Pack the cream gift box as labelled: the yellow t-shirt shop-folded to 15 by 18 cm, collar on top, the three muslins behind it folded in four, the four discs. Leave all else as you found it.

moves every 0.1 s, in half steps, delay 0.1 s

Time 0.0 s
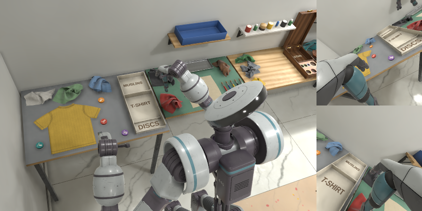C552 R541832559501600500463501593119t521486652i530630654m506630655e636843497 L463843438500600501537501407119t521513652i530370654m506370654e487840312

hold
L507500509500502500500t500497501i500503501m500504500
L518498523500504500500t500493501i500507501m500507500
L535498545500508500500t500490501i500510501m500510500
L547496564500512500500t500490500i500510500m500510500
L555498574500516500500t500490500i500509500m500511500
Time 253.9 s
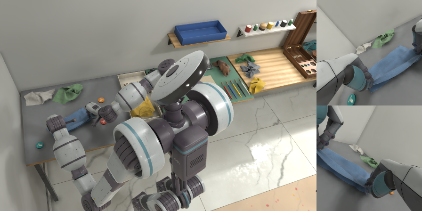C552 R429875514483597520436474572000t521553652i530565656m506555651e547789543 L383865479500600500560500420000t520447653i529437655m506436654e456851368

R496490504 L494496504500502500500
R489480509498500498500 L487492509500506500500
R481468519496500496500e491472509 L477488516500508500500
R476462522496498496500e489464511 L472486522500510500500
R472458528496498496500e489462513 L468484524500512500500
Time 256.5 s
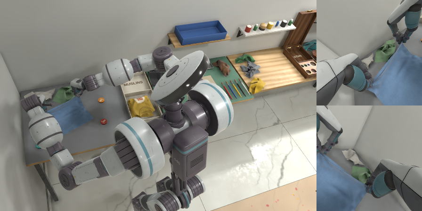C552 R406856542494600507428491569000t521553652i530565656m506555652e536769546 L359855506500600500528500404000t520447653i529437655m506436654e426835393

R522510474502498504500 L518510473506496502500
R527512466504498504500 L524512468510496503500
R529514462504498504500e520512505 L525514466510496503500
R531518462506498504500 L527518466510496505500
R529520464506498504500 L525520466510496505500
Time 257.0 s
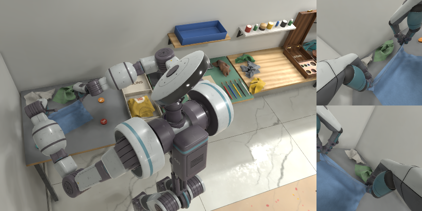C552 R412859534490599510427486567000t521553652i530565656m506555652e541772547 L364858499497600508532508405000t520447653i529437655m506436654e434841382

R529522464506496504500 L527522466512496505500
R527522466506496506500e518522499 L525522464512496503500
R529524466506498506500e518522499 L525524466512496503500
R527526466506498506500e516524497 L523526466512496505500
R527530466506498506500e516530495 L524530468512496505500
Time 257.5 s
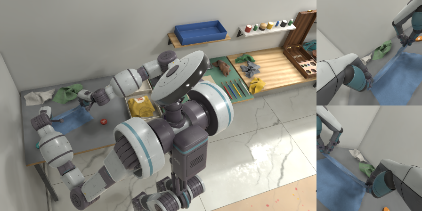C552 R418864526485598514427479565000t521553652i530565656m506555652e546778547 L370862491494598517534518408000t520447653i529437655m506436654e446847370

R526530468506498506500e517530493 L524530468510496505500
R526530470506498504500e515528493 L522530470510498503500e551516464
R524532470e511526493 L522532470
R522534472e509526493 L520534471
R516528479e507520492 L516528477
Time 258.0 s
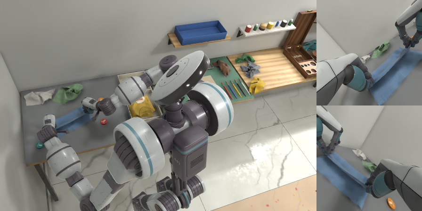C552 R425872517480596518427474563000t521553652i530565656m506555652e549786545 L376871483491597524535526410000t520447653i529437655m506436654e457851360

R513522485e504514494 L511522485
R507512492 L507512490
hold
hold
hold
